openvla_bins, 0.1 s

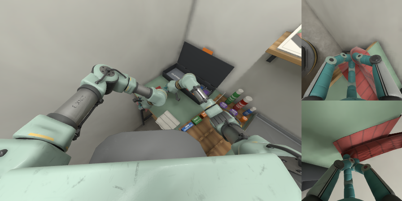R 103 -74 813, -50 18 85, -84 -32 -44, 17, tips 0 14 138, -21 6 135, -1 -14 140. L -75 26 756, -50 18 85, -46 -89 -9, 0, tips 0 10 144, 3 -4 142, -7 -4 143. Base. Head -3 56. Camera 1493, 0 -55 -83

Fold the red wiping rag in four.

129 131 129 130 126 129 74 128 128 128 128 128 128 128 128 128 129 131 129 130 126 130 36 128 128 128 128 128 128 128 128 128 128 128 128 128 128
